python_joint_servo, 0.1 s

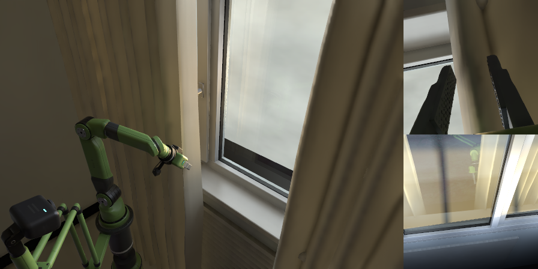R joints 20 -8 108 17 83 -106, 333 33 1211, 41 51 -76, -78 63 0, 39. Camera 383 -830 1892, 2 85 -52, 100 -2 0
arm.servo_j([0.352, -0.138, 1.890, 0.302, 1.451, -1.855])
arm.gripper.move(0.039)

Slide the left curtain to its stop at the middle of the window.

arm.servo_j([0.430, -0.016, 1.770, 0.314, 1.431, -1.846])
arm.gripper.move(0.029)
